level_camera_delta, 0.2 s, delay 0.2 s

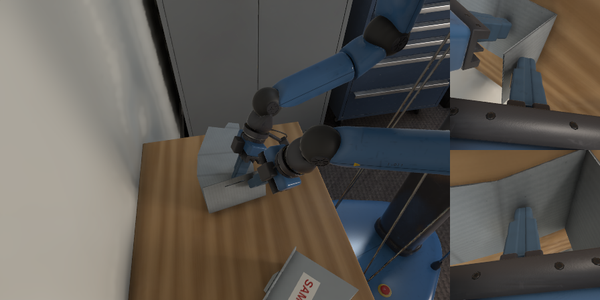R -15 654 486, -37 86 -35, 30 -24 -92, 0. L 29 591 417, -53 82 23, 29 43 -86, 0. Base. Camera 673, -6 74 67, 100 8 0

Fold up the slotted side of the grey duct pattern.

R501504500500500499500 L531506471496494514501 B500500500
